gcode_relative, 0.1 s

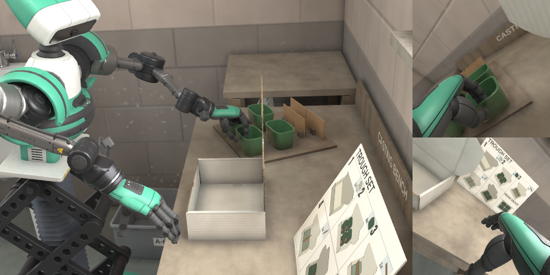R 385 -474 164, 0 0 -100, 100 0 0, 96, tips 15 -12 123, 21 106 124, 4 106 125, -13 107 122, -28 104 102. L 554 189 69, 31 13 -94, -87 -35 -34, 15, tips 15 -32 124, 24 -61 125, 6 -62 125, -10 -40 66, -22 -39 60. Base. Camera 634 -1414 832, -11 90 -43, 99 9 -6

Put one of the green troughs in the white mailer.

T2 G91 G1 X0.4 Y-0.2 Z-3.4 A0.0 B0.0 C0.0 S8.3
T2 M100 (index) 0.0 2.0 0.0
T2 M100 (middle) 0.0 1.5 0.0
